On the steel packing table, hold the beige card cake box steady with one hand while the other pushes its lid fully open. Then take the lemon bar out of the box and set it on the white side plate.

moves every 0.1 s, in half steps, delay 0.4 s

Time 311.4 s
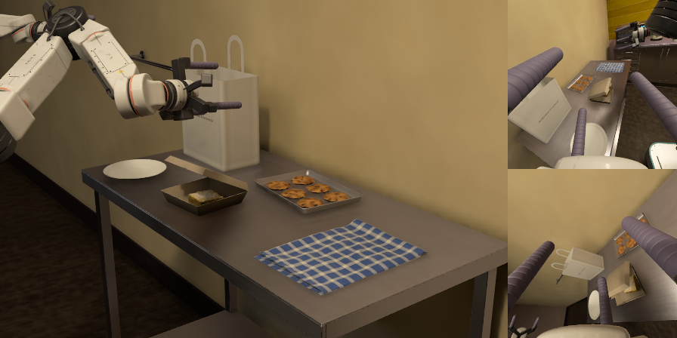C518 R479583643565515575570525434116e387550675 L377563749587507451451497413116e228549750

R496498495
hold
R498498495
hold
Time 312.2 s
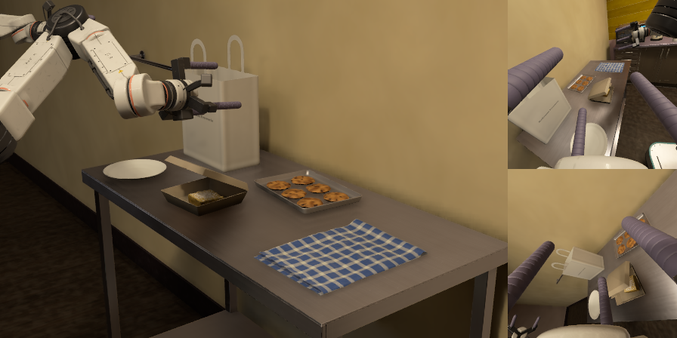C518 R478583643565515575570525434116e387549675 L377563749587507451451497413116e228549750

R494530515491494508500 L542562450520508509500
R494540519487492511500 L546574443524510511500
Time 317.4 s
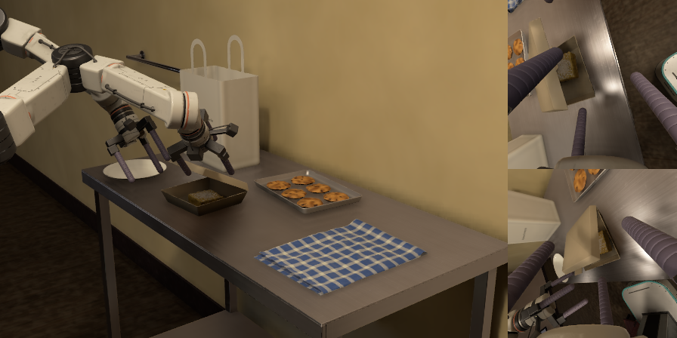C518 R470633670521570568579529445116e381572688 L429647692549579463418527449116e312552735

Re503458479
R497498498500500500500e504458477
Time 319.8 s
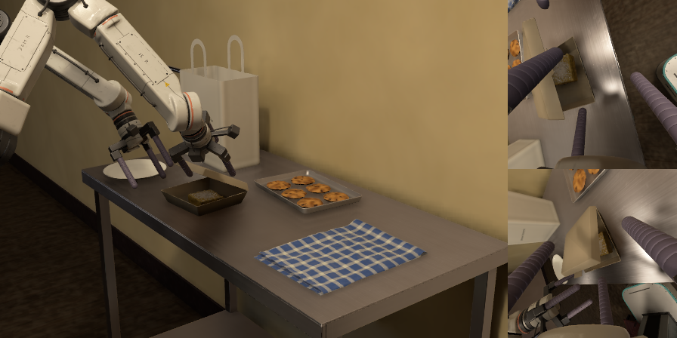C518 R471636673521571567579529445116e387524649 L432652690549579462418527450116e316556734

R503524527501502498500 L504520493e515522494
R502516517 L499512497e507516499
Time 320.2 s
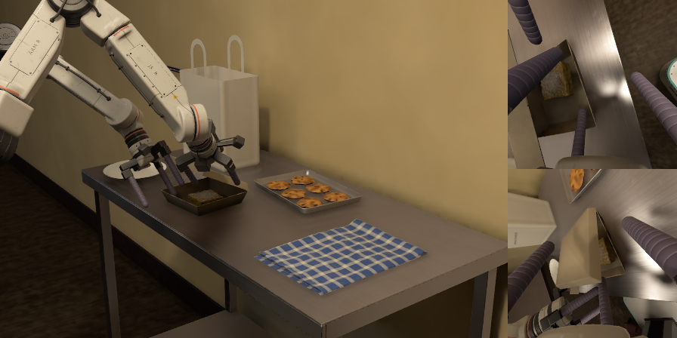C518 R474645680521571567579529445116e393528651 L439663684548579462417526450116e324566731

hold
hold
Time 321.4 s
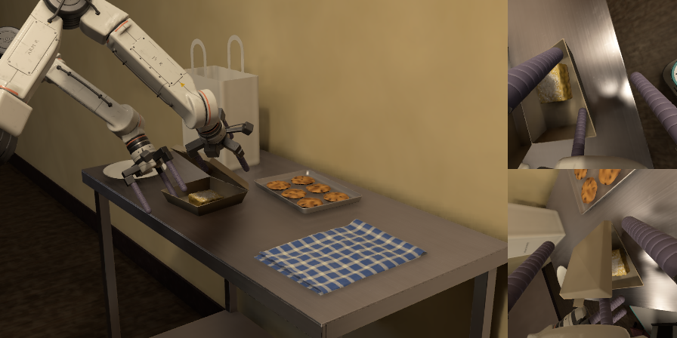C518 R480637689523571567577529443116e389529655 L441666684549579463418528450116e326567729

R565496564492506502500
R566510562489508503500
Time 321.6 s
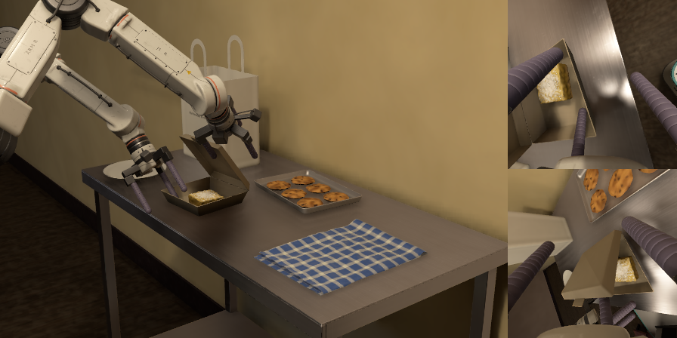C518 R487629695525570567576529441116e389530656 L441666684549579463418528450116e326567729

R562526560489508503500
R559540559489506503500
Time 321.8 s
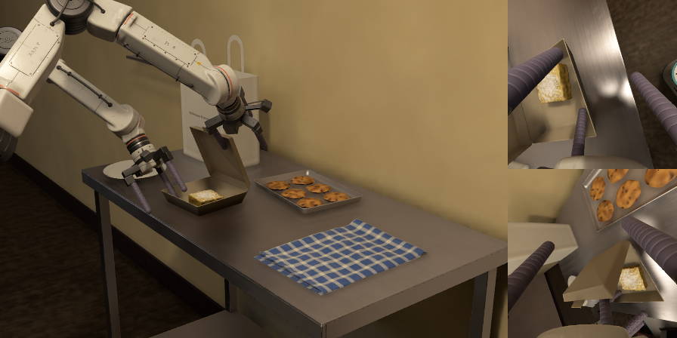C518 R495625702525571565574529440116e391534659 L441666684549579463418528450116e326567729

R553552553491506504500
R546558544491506504500
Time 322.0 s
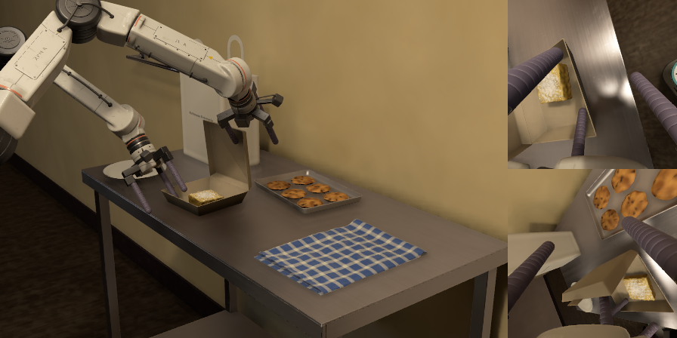C518 R500624707526573563573528438116e394540663 L441666684549579463418528450116e326567729

R533554530492506502500
R520544521495504502500
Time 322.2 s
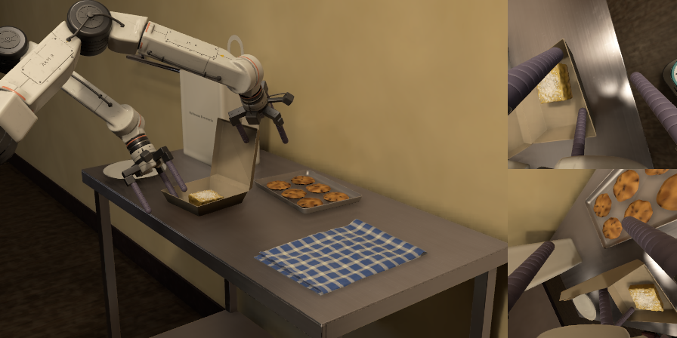C518 R509627716526577558570526434116e399548666 L441666684549579463418528450116e326567729

R513534514497504501500
R508528509497502501500
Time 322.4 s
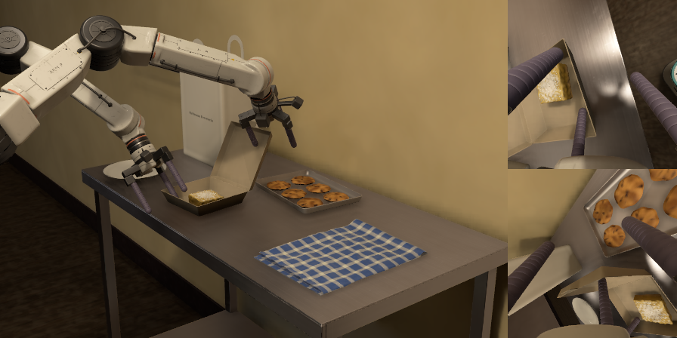C518 R516633722525580554569525432116e405558668 L441666684549579463418528450116e326567729

R504516505
hold
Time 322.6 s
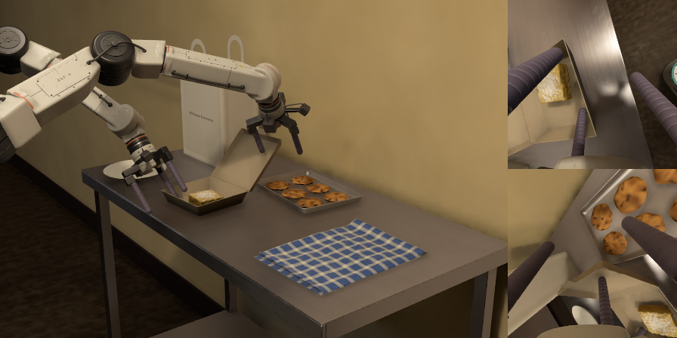C518 R520639726525583551567523429116e410566669 L441666684549579463418528450116e326567729

hold
R489488487 L493490501
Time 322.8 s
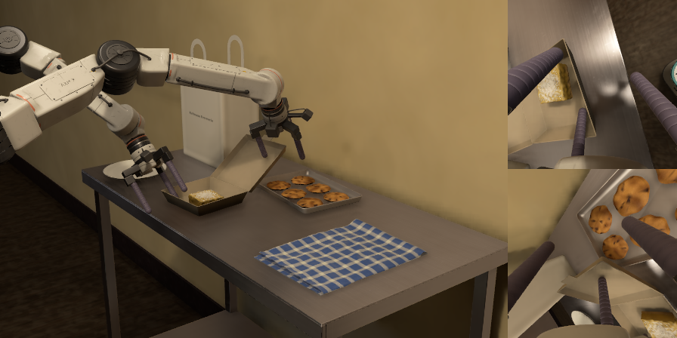C518 R522643728525584549566523428116e412571669 L441666684549579463418528450116e326567729

R477476476 L486472504
R454464463498494499500 L473446515
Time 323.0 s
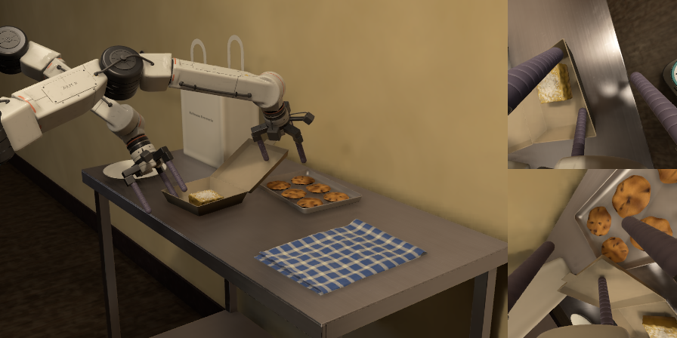C518 R523646729524584548565523428116e414574668 L441666684549579463418528450116e326567729

R436462450498486499497 L460430526
R425478453497476501500 L446428534500498500500e446456531
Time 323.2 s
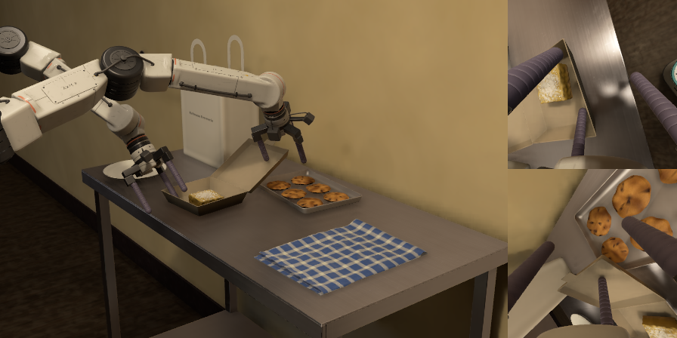C518 R523646729524584548565523428116e414574668 L441666684549579463418528450116e326567729

R422500463496466502495 L436434540500494500500e435454534
R425514467496464502500 L428450546498492499500
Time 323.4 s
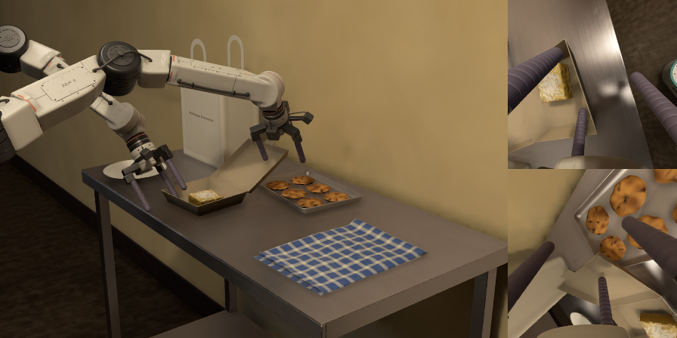C518 R522645727524584549565523428116e411569669 L440665684549579463418527450116e324565730

R425518469497462505500 L421464550498490499500
R423516470495462504500 L416470551498488499500
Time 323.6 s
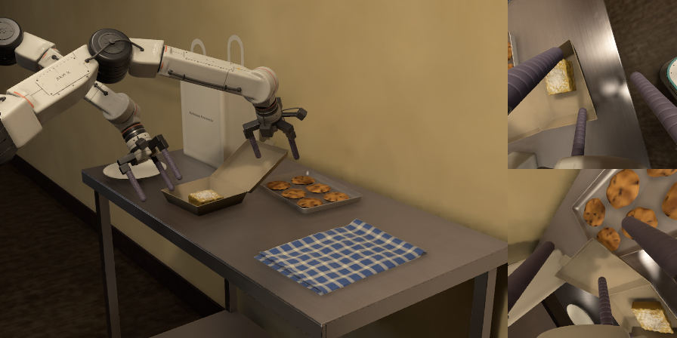C518 R515640721523584549569522431116e405561670 L436656687549579462418527450116e320560732

R422514467496462502496 L413472552498486499500
R422512467496462502500 L413474552498486499500
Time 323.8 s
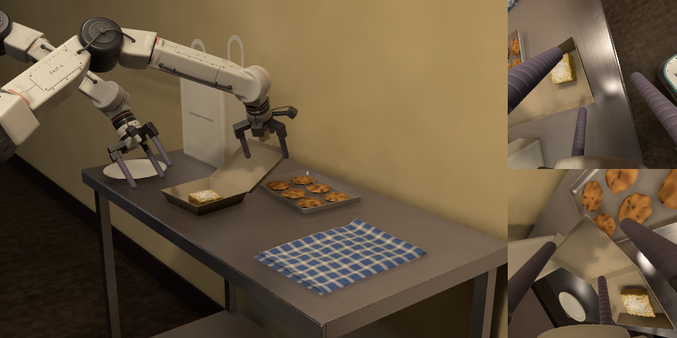C518 R506640717516585551577521440111e403555669 L429649691550579464419528448116e312553736

R424514468495464504500 L414474550498488499500e412476522
R425516467495464504500 L416474551498488499500e409480520
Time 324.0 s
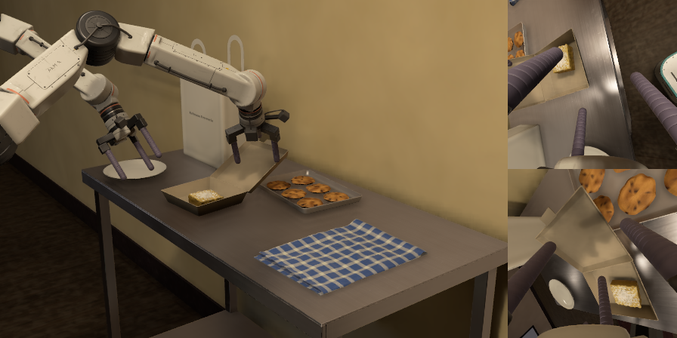C518 R498642713508585552584522451111e401551667 L421645697552578465421528445116e303548739

R426514468498462503497 L415474553500486500500e408480512
R428514469498464503500 L415474553501486498500
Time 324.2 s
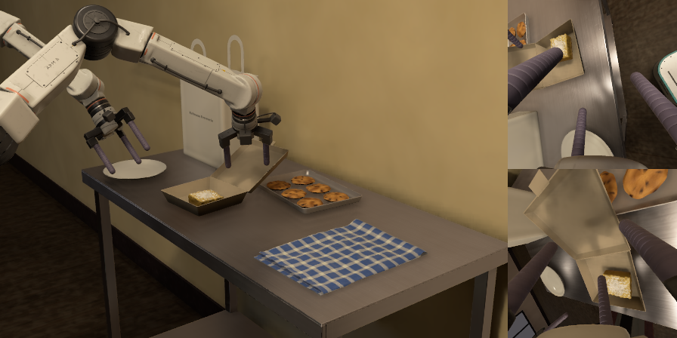C518 R490644710501586551590521463107e400548666 L412642703555577467425528441116e293542741

R431512468496466502500 L413474552501488498500
R446508474496474502500 L413474552498488499500
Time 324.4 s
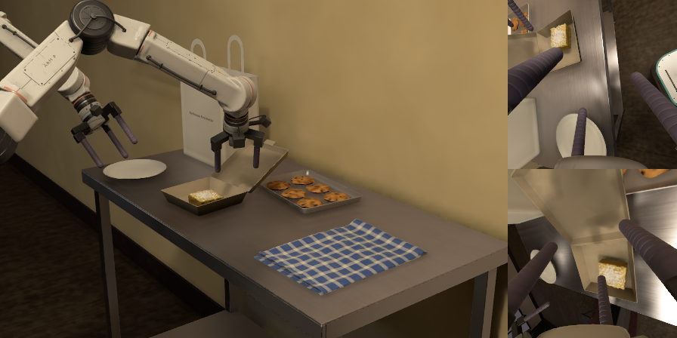C518 R482646707493587549594522475107e399545664 L402639708557576470428528437116e283539743

R463506484498482503500 L415474553498486499500
R482504492499490502500 L419476550500486500500
